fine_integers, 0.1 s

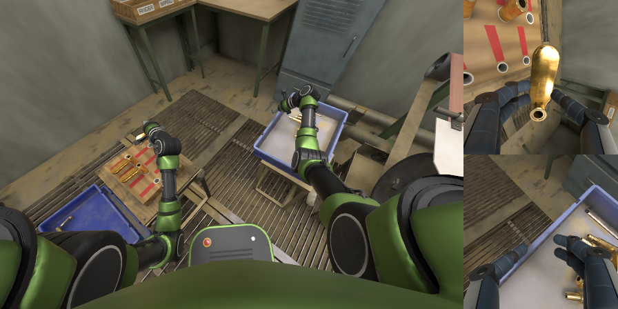R 803 -350 629, 59 -6 -80, 17 -96 21, 40, tips 0 -29 146, 12 28 146, -12 28 146. L 598 342 712, 53 49 -70, 58 39 71, 29, tips 0 24 145, 12 -23 146, -12 -22 146. Base. Head -4 58. Camera 103 -5 1283, 53 -4 -85, -7 -100 0
80338,-34965,62942,28308,3493,9200,3952,0,-2885,14557,1151,2761,14639,-1152,2792,14636,59818,34218,71249,11959,23839,10550,2858,0,2350,14488,1152,-2263,14614,-1151,-2173,14586,0,0,0,-700,10125

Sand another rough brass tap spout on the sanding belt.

79589,-37318,63188,28829,26,8185,3980,0,-2870,14557,1152,2772,14633,-1152,2803,14630,59227,36732,71641,11562,24553,9906,1337,0,645,13925,1151,-639,14090,-1151,-661,14075,0,1,2,-714,10120
